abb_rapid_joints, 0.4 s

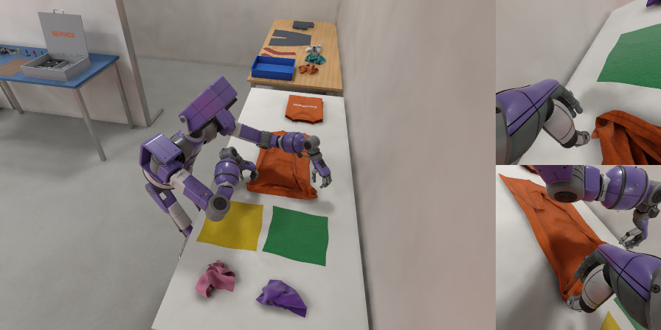R joints 98 5 -88 129 -141 88 -116, 293 157 882, 0 0 -100, 59 81 0, 36, tips 15 22 124, 21 72 126, 4 72 125, -13 72 121. L joints 75 40 -18 79 53 -78 -10, 633 326 883, 0 0 -100, -95 31 0, 35, tips 15 -22 124, 21 -72 125, 4 -72 126, -13 -73 121. Torso joints 372. Base. Camera 891 -806 1956, -40 64 -66, 84 54 2
T_ROB_R: MoveAbsJ [98.1,5.1,-87.6,129.1,-141.4,88.3,-116.2], vmax, fine, tool0;
T_ROB_R: g_MoveTo 35.6;
T_ROB_R: Set_thumb [14.9,21.6,124.4];
T_ROB_R: Set_index [20.9,72.1,125.6];
T_ROB_R: Set_middle [4.0,72.2,125.4];
T_ROB_R: Set_ring [-12.8,72.1,121.5];
T_ROB_L: MoveAbsJ [74.9,40.1,-18.1,79.3,52.7,-77.8,-10.2], vmax, fine, tool0;
T_ROB_L: g_MoveTo 35.2;
T_ROB_L: Set_thumb [15.2,-21.7,124.2];
T_ROB_L: Set_index [21.0,-71.8,125.0];
T_ROB_L: Set_middle [4.0,-72.1,125.6];
T_ROB_L: Set_ring [-12.9,-72.5,121.5];
Set_torso [372.3];
Set_base [0.0,0.0,0.0];

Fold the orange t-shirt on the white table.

T_ROB_R: MoveAbsJ [97.6,4.6,-88.2,128.8,-142.5,89.0,-114.9], vmax, fine, tool0;
T_ROB_R: g_MoveTo 27.4;
T_ROB_R: Set_thumb [14.9,25.0,124.4];
T_ROB_R: Set_index [20.9,69.8,125.6];
T_ROB_R: Set_middle [4.0,71.1,125.4];
T_ROB_R: Set_ring [-12.8,71.1,121.5];
T_ROB_L: MoveAbsJ [74.9,40.3,-17.9,77.9,54.5,-77.4,-13.7], vmax, fine, tool0;
T_ROB_L: g_MoveTo 28.3;
T_ROB_L: Set_thumb [15.2,-23.7,124.2];
T_ROB_L: Set_index [21.0,-70.8,125.0];
T_ROB_L: Set_middle [4.0,-69.1,124.6];
T_ROB_L: Set_ring [-12.9,-69.5,121.5];
Set_base [0.0,0.1,0.0];
